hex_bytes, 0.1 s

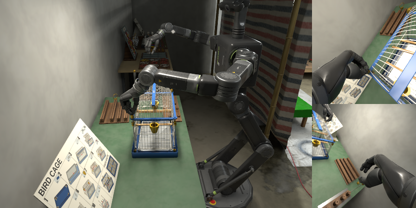R -47 377 1592, -26 94 -22, -72 -35 -60, 17, tips 15 31 124, 24 63 125, 7 63 125, -10 41 65, -21 39 60. L -123 493 925, 0 100 0, 90 0 -43, 0, tips 15 -43 124, 24 -52 124, 6 -50 125, -10 -41 61, -21 -40 55. Base. Camera 752, -1 44 90, 100 2 0

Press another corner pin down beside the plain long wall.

800800800800800800D2A8008008008008008008008008008008008008008008007FE8017FB800800800FF37FE86081280A7C680C8037AE80C8018038147FC806815800800800
